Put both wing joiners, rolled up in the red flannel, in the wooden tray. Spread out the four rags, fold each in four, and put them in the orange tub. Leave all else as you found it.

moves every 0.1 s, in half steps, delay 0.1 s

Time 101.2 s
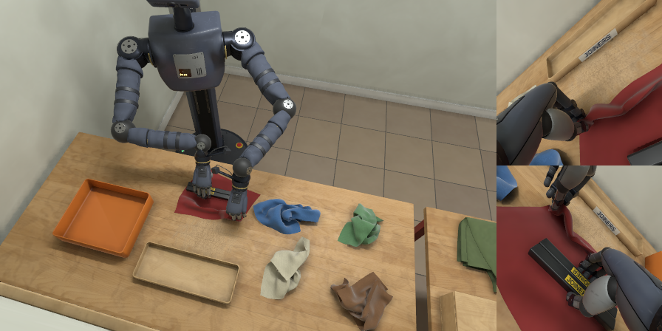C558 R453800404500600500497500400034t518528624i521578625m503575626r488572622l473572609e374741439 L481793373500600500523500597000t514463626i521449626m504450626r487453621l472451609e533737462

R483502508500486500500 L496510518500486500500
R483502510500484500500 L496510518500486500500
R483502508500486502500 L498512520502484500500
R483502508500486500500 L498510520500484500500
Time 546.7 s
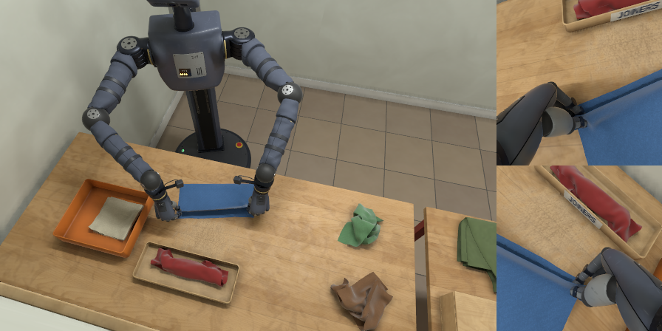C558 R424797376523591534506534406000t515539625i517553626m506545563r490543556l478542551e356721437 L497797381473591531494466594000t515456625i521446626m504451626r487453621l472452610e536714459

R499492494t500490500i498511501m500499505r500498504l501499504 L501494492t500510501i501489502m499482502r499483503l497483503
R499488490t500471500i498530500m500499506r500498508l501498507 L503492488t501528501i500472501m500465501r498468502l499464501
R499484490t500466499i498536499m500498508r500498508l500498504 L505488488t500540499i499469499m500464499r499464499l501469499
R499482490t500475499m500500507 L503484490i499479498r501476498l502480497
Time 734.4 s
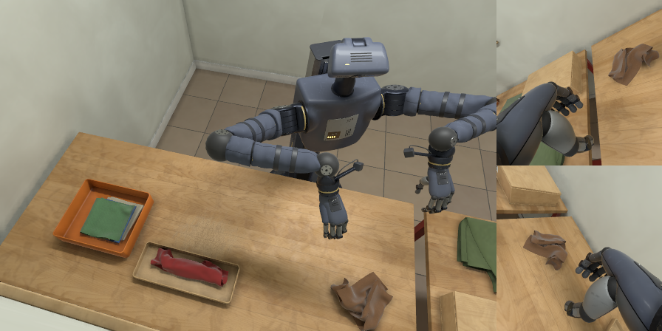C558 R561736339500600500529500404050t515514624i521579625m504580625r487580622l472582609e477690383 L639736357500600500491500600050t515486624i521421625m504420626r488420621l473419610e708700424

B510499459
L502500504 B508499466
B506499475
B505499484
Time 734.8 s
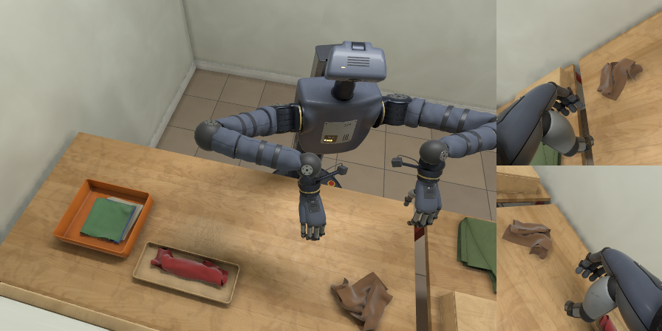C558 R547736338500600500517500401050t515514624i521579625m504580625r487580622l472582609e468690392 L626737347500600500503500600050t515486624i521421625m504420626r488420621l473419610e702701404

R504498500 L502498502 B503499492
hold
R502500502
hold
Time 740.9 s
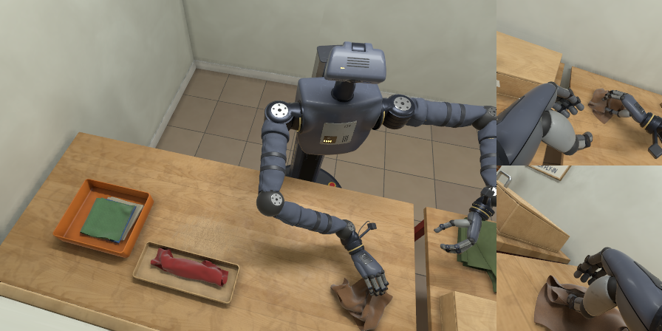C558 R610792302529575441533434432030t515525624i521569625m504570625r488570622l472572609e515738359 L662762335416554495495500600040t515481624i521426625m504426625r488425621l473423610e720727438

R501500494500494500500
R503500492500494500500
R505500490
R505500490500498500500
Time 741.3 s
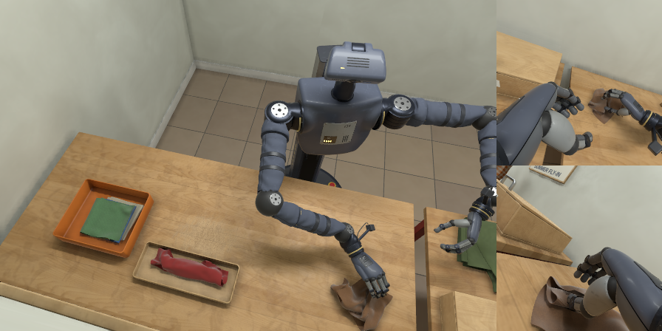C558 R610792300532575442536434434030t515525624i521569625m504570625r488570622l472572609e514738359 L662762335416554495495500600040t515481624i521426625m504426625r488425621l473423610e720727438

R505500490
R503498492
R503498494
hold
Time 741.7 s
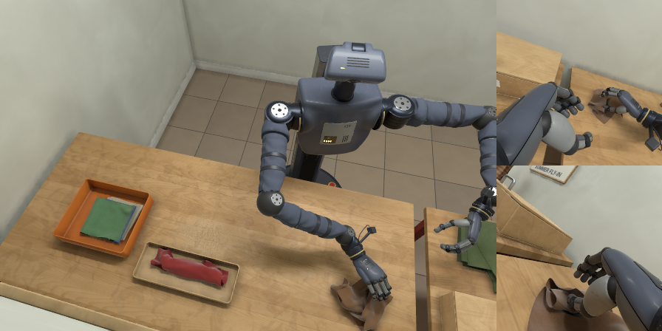C558 R611792298532575442536434434030t515525624i521569625m504570625r488570622l472572609e515738359 L662762335416554495495500600040t515481624i521426625m504426625r488425621l473423610e720727438

R500500498
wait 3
R500498500
hold
R502496498
R502496496
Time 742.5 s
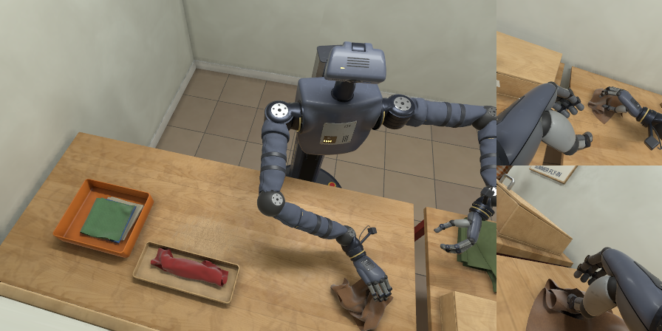C558 R611791298532575442536434434030t515525624i521569625m504570625r488570622l472572609e515738359 L662762335416554495495500600040t515481624i521426625m504426625r488425621l473423610e720727438

R502496496
R502496498
hold
hold
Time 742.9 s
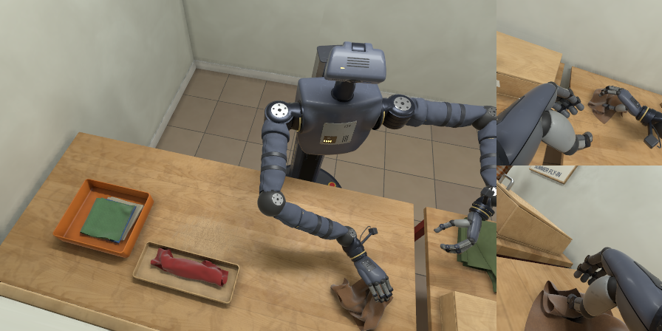C558 R612791297532575442536434434030t515525624i521569625m504570625r488570622l472572609e516738358 L662762335416554495495500600040t515481624i521426625m504426625r488425621l473423610e720727438

hold
R498502502t500503500i500496500m500496500r500495500l500495500
R498504502
R498504502i500496500m500495500r500494500l501495500
R498502502t500503500i500496500m500495500r500494500l501495500
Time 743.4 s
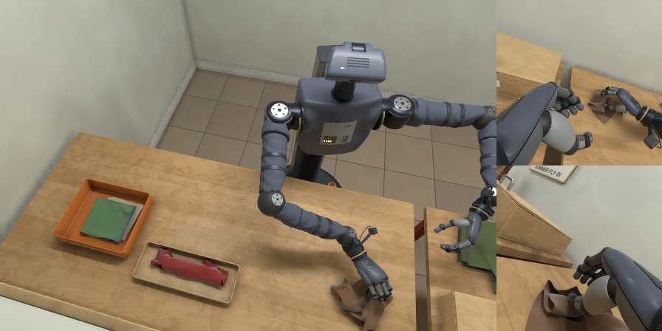C558 R612791297532575442536434434024t515527624i521566625m504566625r488566622l472568609e516738358 L662762335416554495495500600040t515481624i521426625m504426625r488425621l473423610e720727438

R496502504i500496500m500495500r500494500l500495500e498496500
R496504504i500496500m500495500r500494500l500495500e498496500
R498502504t499503500i500496500m500495500r500494500l500495500
R498504504i500496500m500495500r500494500l500495500
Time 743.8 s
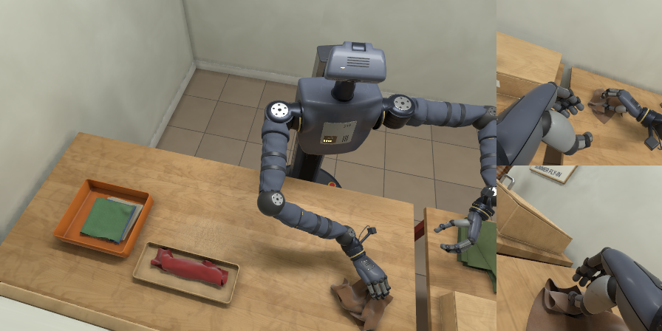C558 R611792298532575442536434434016t515530624i521561625m504560625r487558622l472562609e516738359 L662762335416554495495500600040t515481624i521426625m504426625r488425621l473423610e720727438

Rt500503500i500496500m500495500r500494500l500495500
R498502502t500503500i500495500m500495500r500494500l500495500
R498502504t500504500i500495500m500495500r500494500l500495500
R498504504i500495500m500495500l500495500
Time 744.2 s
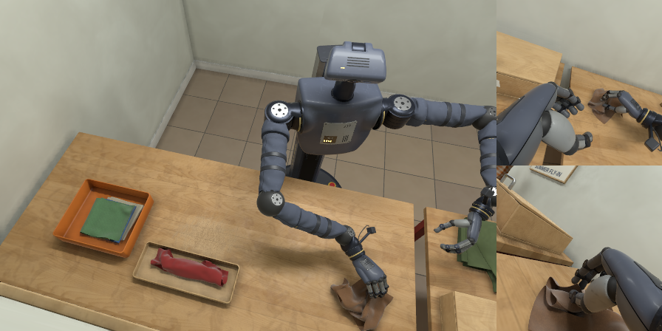C558 R611792299532575442536434434006t515533624i521556625m504554625r487551622l472555609e515738359 L662762335416554495495500600040t515481624i521426625m504426625r488425621l473423610e720727438

R498504504t500504501i500495500m500495500r500497499l500495500
R496502502t500504501i500495500m500495500
Rt500505500i500494499
Rt500507500
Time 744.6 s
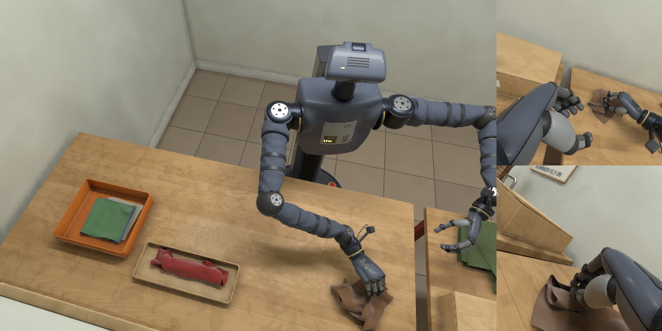C558 R610793299532575442536434434000t515537625i521551626m504548626r487547621l472550609e515739359 L662762335416554495495500600040t515481624i521426625m504426625r488425621l473423610e720727438

Rt500508499
Rt501507498m500498499
Rt501513495i499492497m500496498
Rt502518493i499489496m501494497
Rt502520493i498489496
Rt502519493
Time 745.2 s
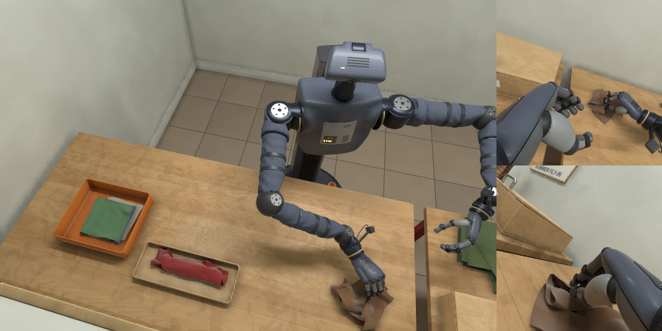C558 R610793299532575442536434434000t515539625i522550625m504548626r487547621l472549609e515739359 L662762335416554495495500600040t515481624i521426625m504426625r488425621l473423610e720727438

Ri498489496
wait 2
R502492502 L498502502
R502480504502502502500 L498504502500500502500
R502468504504502504500 L496506504500500504500
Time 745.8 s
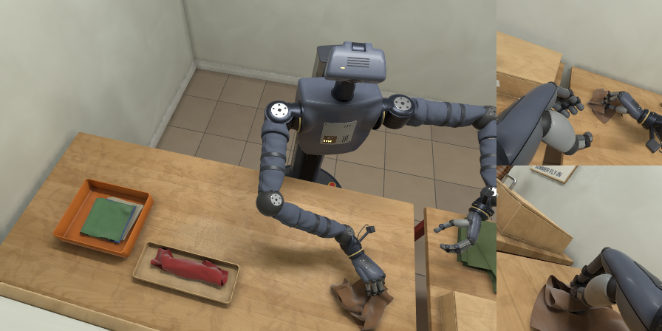C558 R611792299532575442536434434000t514539625i521549625m504548626r487547621l472549609e515738359 L662762335416554495495500600040t515481624i521426625m504426625r488425621l473423610e720727438

R503460506506504503500e505458493 L497508506500500504500
R503456506506504501500e502456496 L497510508500500504500
R505452510506504501500e500460498 L497508508498500504500
R503450510506504501500e500456498 L495508508498500504500
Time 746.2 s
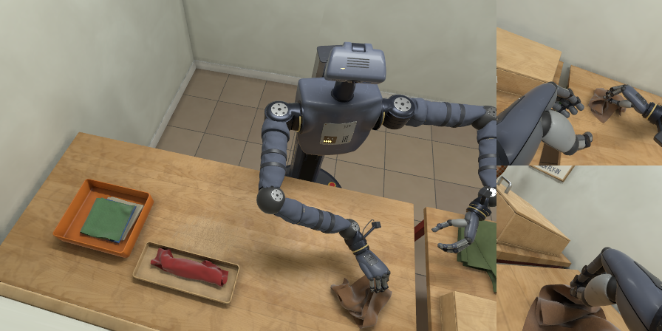C558 R611783301529578445535438430000t514539625i521549625m504548626r487547621l472549609e515731358 L661764336414551495495500600040t515481624i521426625m504426625r488425621l473423610e720728439

R501454512508502501500e496456500 L495512508500500504500
R501452512508502499500e498462500 L495510507500500504500
R501452514508502499500e494462503 L495510507500500504500e500500502
R501454516508500499500e494462505 L495510507500500504500
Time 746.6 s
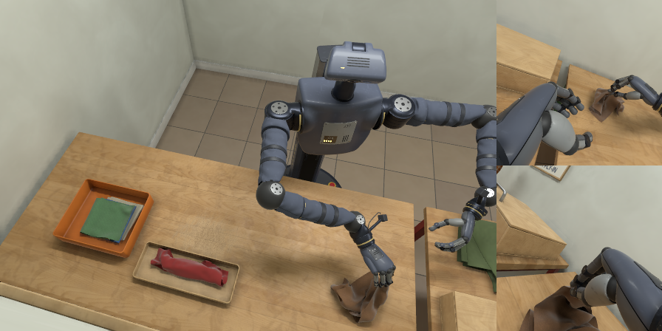C558 R612773303528581449534442426000t515539625i521549625m504548626r487547621l472549609e514722358 L660766338413549495495500600040t515481624i521426625m504426625r488425621l473423610e720727440

R499456516508500497500e492466505 L497510506499500506500
R501452516508500497500e492464505 L497506506499500506500
R501454516508502497500e494466505 L495508507500500504500
R499456516508502497500e495466507 L493510507500500504500
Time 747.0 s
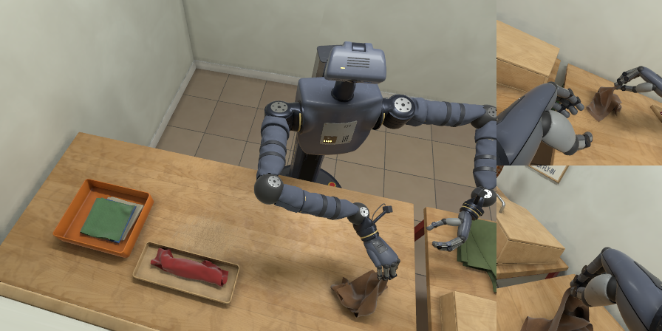C558 R612763307529584453533446423000t515539625i521549625m504548626r487547621l472549609e513714359 L659768339411545495495500600040t515481624i521426625m504426625r488425621l473423610e720728440

R499454516508500497500e495464508 L495510507500500504500
R501454516510500497500e495466508 L495510507500500504500
R501454516508502497500e495466508 L495508507498500504500
R499454516508502497500 L493508507498500504500
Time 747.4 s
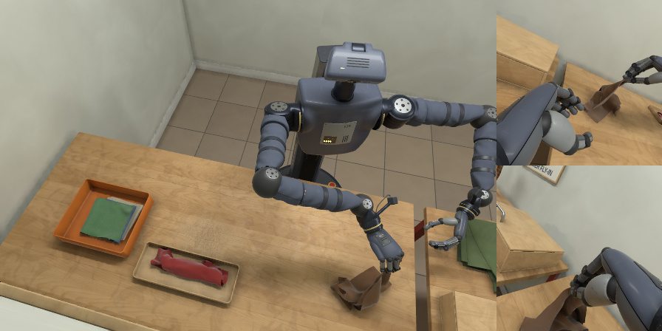C558 R612754311530586458531450419000t515539625i521549625m504548626r487547621l472549609e511707360 L658770340410542495495500600040t515481624i521426625m504426625r488425621l473423610e720728441

R499458516508502497500 L495510507500500504500e498514504
R499456516508502497500 L494508505501500506500e501518506
R499456516506502495500e499482506 L494508505501500506500e499524506
R500456518506504495500e495472510 L497508506500500504500e499522508
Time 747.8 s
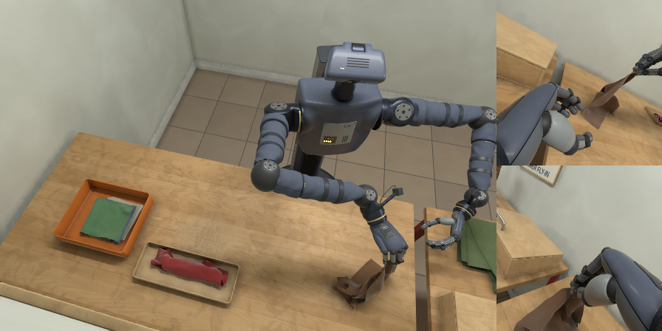C558 R612744314531587462529453416000t515539625i521549625m504548626r487547621l472549609e510701362 L656771341408539495495500600040t515481624i521426625m504426625r488425621l473423610e720731441

R498456518506504495500e497468512 L497510506500500504500e499520508
R498454518506504495500e495470512 L495508507498500504500e498518504
R498454518508504495500e495476510 L494508505498500504500e498516504
R497456516508504495500e497476512 L494508505501500506500e496516504
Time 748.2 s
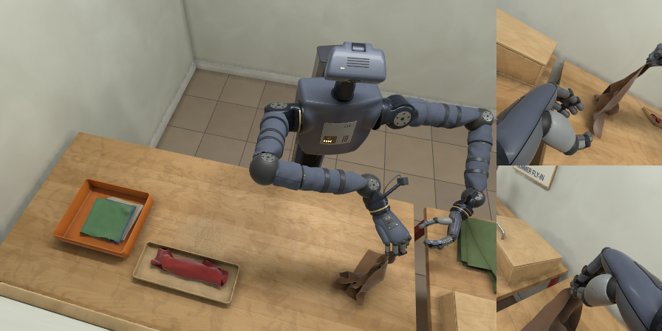C558 R612735318534587465525456414000t515539625i521549625m504548626r487547621l472549609e509695365 L655773343407536495495500600040t515481624i521426625m504426625r488425621l473423610e719735443

R497456516506504495500 L494508505501500506500e498514504
R499458516506504495500 L495508507e499514506
R499462516506502497500 L494506505498500504500
R499470512504502498500 L496506504
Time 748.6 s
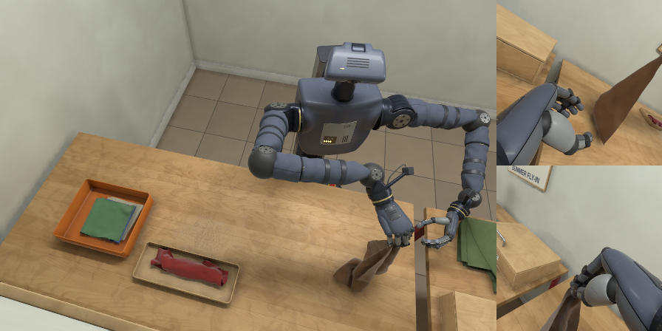C558 R612726322536588468521460411000t515539625i521549625m504548626r487547621l472549609e508690367 L654775344406533495495500600040t515481624i521426625m504426625r488425621l473423610e719739444

R499478508502502498500 L498504502500500502500
R498488504502502498500
R500494502 L498502500
hold
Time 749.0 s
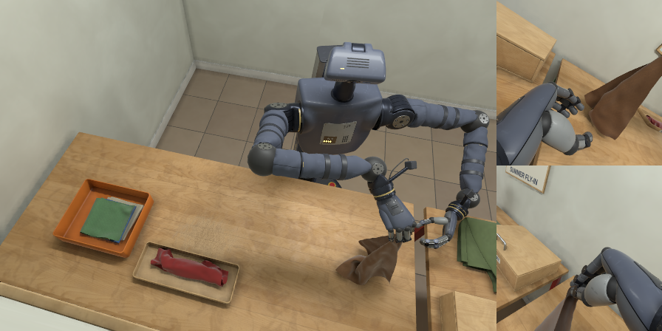C558 R611722324536588469519461410000t515539625i521549625m504548626r487547621l472549609e508688368 L654775344405532495495500600040t515481624i521426625m504426625r488425621l473423610e719740444

R500500500
hold
hold
hold
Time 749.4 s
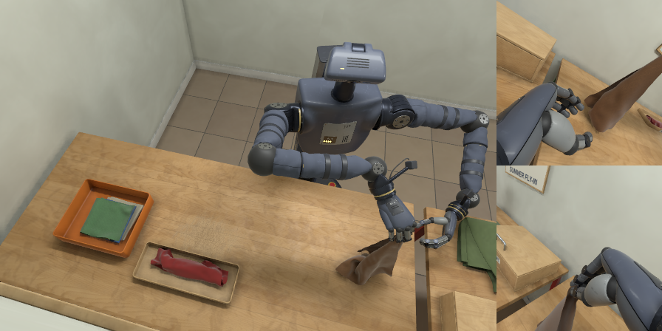C558 R612721324536588469519461410000t515539625i521549625m504548626r487547621l472549609e508688368 L654776344405532495495500600040t515481624i521426625m504426625r488425621l473423610e719740444

hold
hold
hold
hold
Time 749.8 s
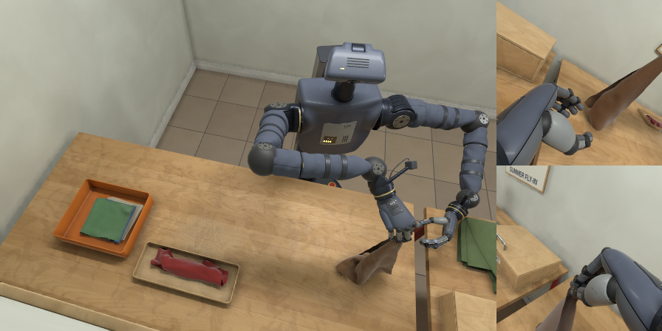C558 R612721324536588469519461410000t515539625i521549625m504548626r487547621l472549609e508688368 L654776344405532495495500600040t515481624i521426625m504426625r488425621l473423610e719740444

hold
hold
hold
hold
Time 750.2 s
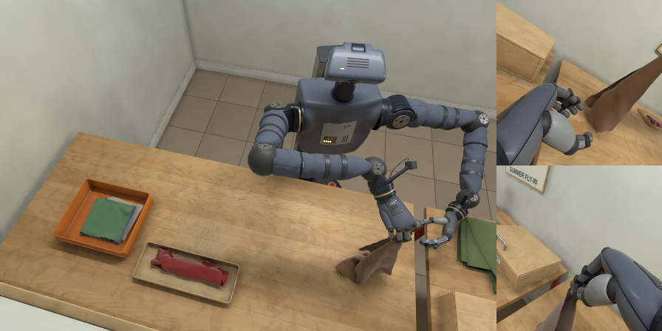C558 R611721324536588469519461410000t515539625i521549625m504548626r487547621l472549609e508688368 L654776344405532495495500600040t515481624i521426625m504426625r488425621l473423610e719740444

hold
hold
hold
hold
hold
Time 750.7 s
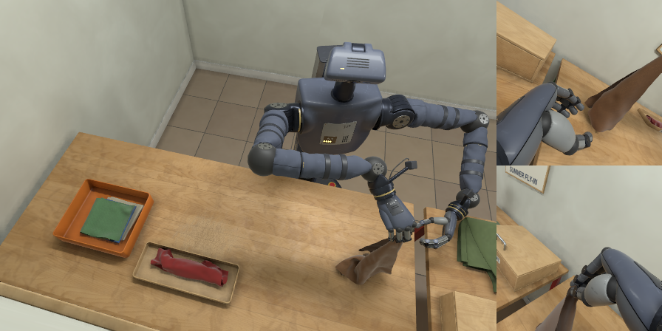C558 R611721324536588469519461410000t515539625i521549625m504548626r487547621l472549609e508688368 L654776344405532495495500600040t515481624i521426625m504426625r488425621l473423610e719740444

hold
hold
hold
hold
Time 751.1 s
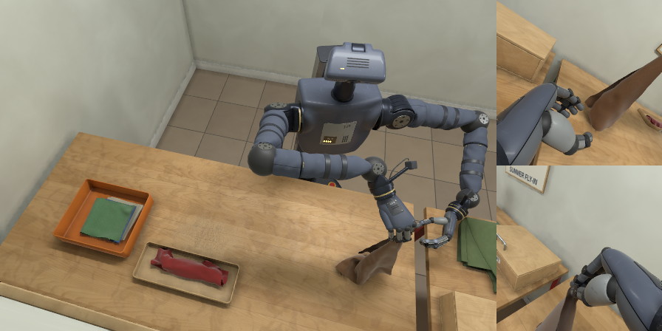C558 R611721324536588469519461410000t515539625i521549625m504548626r487547621l472549609e508688368 L654776344405532495495500600040t515481624i521426625m504426625r488425621l473423610e719740444

hold
hold
hold
hold
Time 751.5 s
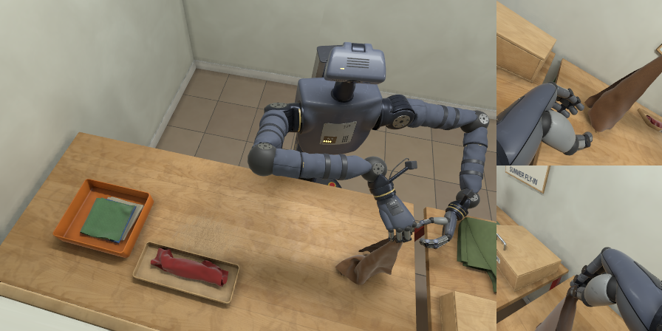C558 R612721324536588469519461410000t515539625i521549625m504548626r487547621l472549609e508688368 L654776344405532495495500600040t515481624i521426625m504426625r488425621l473423610e719740444

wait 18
R498498500500498500500
R496496502500496500500
R494496503500492500500
R492494503500492500500
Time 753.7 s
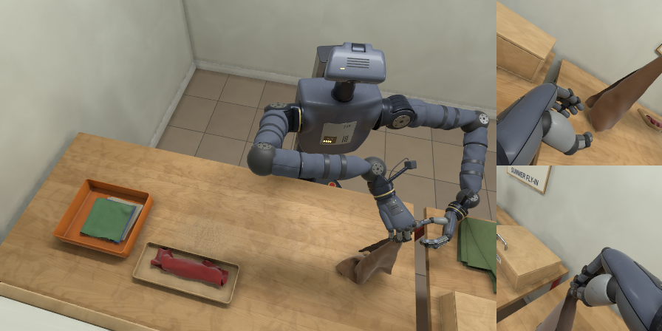C558 R611721324537588470520461410000t515539625i521549625m504548626r487547621l472549609e507688368 L654776344405532495495500600040t515481624i521426625m504426625r488425621l473423610e719740444

R492492501500492500500
R494490503500490500500
R492492503500490502500
R492492503500490502500
